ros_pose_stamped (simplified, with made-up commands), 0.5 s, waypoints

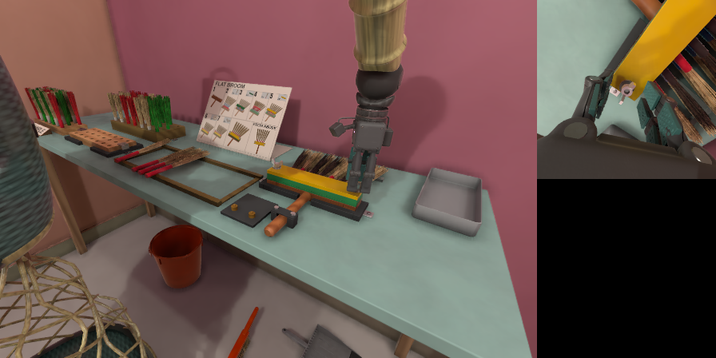R 718 -473 86, 0 0 -100, 86 52 0, 50. Base. Camera 175 -690 355, 65 62 -45, 70 -72 2
pose: {position: {x: 0.7177, y: -0.4733, z: 0.0860}, orientation: {x: 0.491, y: 0.871, z: 0.001, w: 0.000}}
gripper: {position: 0.0500}
base: {forward: 0.0000, left: 0.0000, turn_left: 0.000}

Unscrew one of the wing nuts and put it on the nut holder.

pose: {position: {x: 0.7180, y: -0.4724, z: 0.0865}, orientation: {x: 0.621, y: 0.784, z: 0.000, w: 0.004}}
